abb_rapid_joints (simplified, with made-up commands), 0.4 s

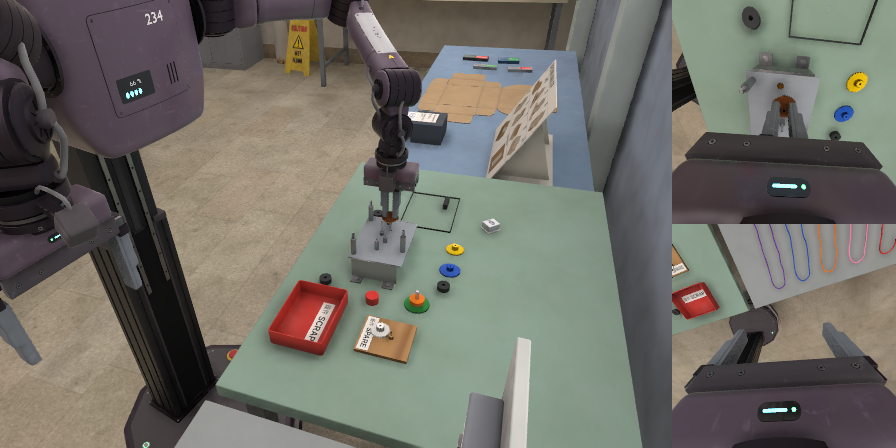R joints -17 127 18 115 -72 31 131, 417 -358 360, 0 0 -100, 0 -100 0, 110. L joints 83 60 -109 100 -66 -8 51, 441 307 101, 0 0 -100, 98 21 0, 12. Torso joints 867. Base. Camera 845 -512 711, -46 68 -58, 85 53 -5
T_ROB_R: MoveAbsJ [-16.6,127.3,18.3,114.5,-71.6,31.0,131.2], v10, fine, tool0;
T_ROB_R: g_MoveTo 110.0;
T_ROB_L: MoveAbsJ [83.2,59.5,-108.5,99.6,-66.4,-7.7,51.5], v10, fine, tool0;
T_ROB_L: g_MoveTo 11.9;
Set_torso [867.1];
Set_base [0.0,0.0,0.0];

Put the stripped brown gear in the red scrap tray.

T_ROB_R: MoveAbsJ [-16.6,127.5,18.4,114.3,-71.7,31.3,131.1], v10, fine, tool0;
T_ROB_L: MoveAbsJ [87.6,55.8,-105.6,106.2,-73.5,-6.3,62.2], v200, fine, tool0;
T_ROB_L: g_MoveTo 0.0;
Set_torso [865.2];
Set_base [0.0,-0.1,0.0];
